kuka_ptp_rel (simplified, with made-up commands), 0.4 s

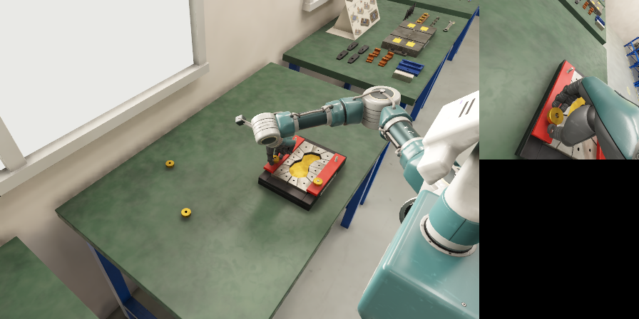R joints 85 50 -95 99 60 -109 135, 532 -298 919, -1 0 -100, 2 -100 0, 27, tips 14 24 125, 23 66 126, 6 67 126, -10 43 56, -22 42 51. Torso joints 690. Base. Camera 131 436 1696, 43 -58 -69, -79 -62 2

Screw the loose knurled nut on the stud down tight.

PTP_REL {A1 -0.04, A2 -0.05, A3 -0.01, A4 -0.07, A5 -0.02, A6 0.03, A7 -0.01}
GRIP(38.3)
SET_thumb({thumb_x 1.4, thumb_y -3.2, thumb_z 0.0})
SET_index({index_x -0.1, index_y 7.6, index_z 0.0})
SET_middle({middle_x 0.0, middle_y 5.5, middle_z -0.1})
SET_ring({ring_x 0.2, ring_y -2.5, ring_z 7.8})
SET_little({little_x -0.1, little_y -2.1, little_z 6.1})
